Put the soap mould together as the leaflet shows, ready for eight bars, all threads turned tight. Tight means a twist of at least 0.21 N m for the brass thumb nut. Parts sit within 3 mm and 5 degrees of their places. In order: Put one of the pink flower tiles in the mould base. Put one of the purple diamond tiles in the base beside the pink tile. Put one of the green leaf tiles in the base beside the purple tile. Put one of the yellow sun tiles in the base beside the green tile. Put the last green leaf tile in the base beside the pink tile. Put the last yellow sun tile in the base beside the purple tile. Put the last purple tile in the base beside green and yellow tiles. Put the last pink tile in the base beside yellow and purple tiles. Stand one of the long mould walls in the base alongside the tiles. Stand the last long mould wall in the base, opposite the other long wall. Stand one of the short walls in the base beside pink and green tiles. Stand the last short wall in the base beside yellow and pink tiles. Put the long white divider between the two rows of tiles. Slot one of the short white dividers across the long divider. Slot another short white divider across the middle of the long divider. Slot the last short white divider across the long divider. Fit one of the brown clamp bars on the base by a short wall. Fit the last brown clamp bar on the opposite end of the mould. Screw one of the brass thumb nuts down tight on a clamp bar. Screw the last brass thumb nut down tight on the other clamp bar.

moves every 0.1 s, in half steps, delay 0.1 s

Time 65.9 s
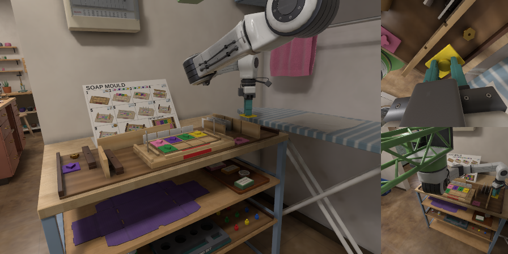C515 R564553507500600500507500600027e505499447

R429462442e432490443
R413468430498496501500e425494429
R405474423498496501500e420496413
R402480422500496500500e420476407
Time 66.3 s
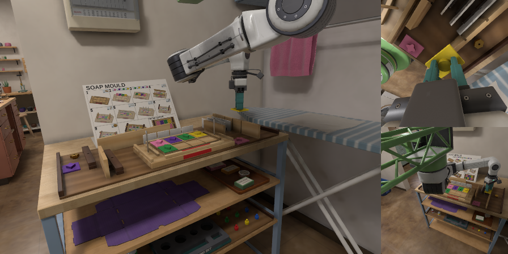C515 R548545495500600500505500600027e490497433

R401486420500496500500e423470399
R401492418497496499500e432480390
R401502418499496498500e446500382
R401512420504494498500e453508370
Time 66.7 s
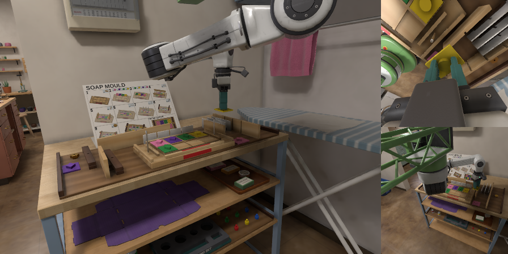C515 R528543478500600500502500600027e475494410

R401526420
R401540420504496498500
R404552421505496497500e493528360
R408558424506496499500e503524367
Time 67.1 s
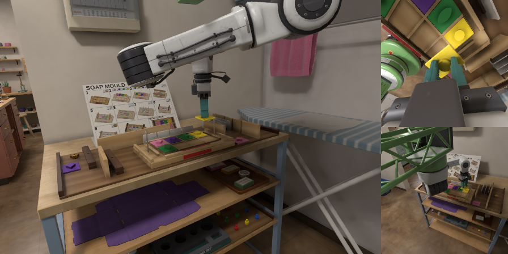C515 R507549461501600504499496600027e471499381

R419558434506496499500
R434554447e521538411
R457540465504498498500e522536442
R477528480
